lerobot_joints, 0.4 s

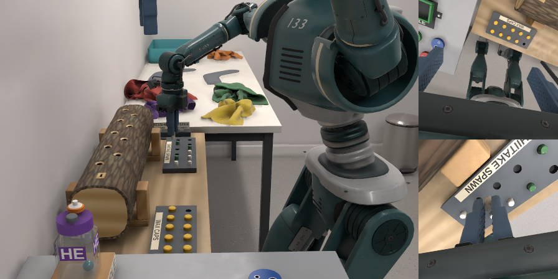R joints 45 91 -68 118 -101 69 -114, 321 -424 99, 1 0 -100, -60 -80 -1, 11. L joints 148 29 -121 89 -42 95 -132, 416 152 484, 0 0 -100, 0 -100 0, 110. Torso joints 423. Base. Camera 465 975 571, -17 -93 -34, -98 18 0
{"right_j1.pos": 44.5, "right_j2.pos": 91.5, "right_j3.pos": -67.6, "right_j4.pos": 117.8, "right_j5.pos": -100.7, "right_j6.pos": 68.5, "right_j7.pos": -114.4, "right_grip.pos": 10, "left_j1.pos": 147.9, "left_j2.pos": 28.9, "left_j3.pos": -121.2, "left_j4.pos": 88.8, "left_j5.pos": -42.0, "left_j6.pos": 95.2, "left_j7.pos": -132.1, "left_grip.pos": 100, "t1.pos": 423.2, "forward.pos": 0.0, "left.pos": 0.0, "turn_left.pos": 0.0}

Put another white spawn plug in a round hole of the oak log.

{"right_j1.pos": 55.7, "right_j2.pos": 79.6, "right_j3.pos": -60.5, "right_j4.pos": 114.9, "right_j5.pos": -97.4, "right_j6.pos": 87.9, "right_j7.pos": -109.2, "right_grip.pos": 5, "left_j1.pos": 147.9, "left_j2.pos": 28.9, "left_j3.pos": -121.2, "left_j4.pos": 88.8, "left_j5.pos": -42.0, "left_j6.pos": 95.2, "left_j7.pos": -132.1, "left_grip.pos": 100, "t1.pos": 422.9, "forward.pos": 0.0, "left.pos": 0.0, "turn_left.pos": 0.0}
